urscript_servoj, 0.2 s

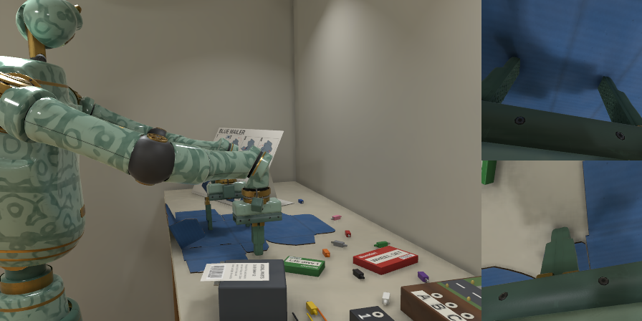R joints 75 25 -78 66 100 -99 -21, 581 -184 812, 1 0 -100, -100 -2 -1, 0. L joints 72 14 -76 70 98 -94 -9, 546 35 816, 0 -20 -98, 100 2 0, 100. Torso joints 301. Base. Camera 363 -1134 1165, 19 97 -14, 98 -19 -3
servoj([1.3045, 0.4327, -1.3615, 1.1518, 1.7393, -1.7276, -0.3597]) # right
rq_move(255) # right
servoj([1.2495, 0.2409, -1.3183, 1.2134, 1.7075, -1.6362, -0.1530]) # left
rq_move(24) # left
set_torso([0.301])
set_base([0.000, 0.000, 0.0000])

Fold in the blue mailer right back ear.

servoj([1.3023, 0.4166, -1.3639, 1.1356, 1.7338, -1.7227, -0.3601]) # right
servoj([1.2399, 0.2345, -1.3176, 1.1960, 1.7005, -1.6230, -0.1717]) # left
rq_move(23) # left
set_torso([0.300])
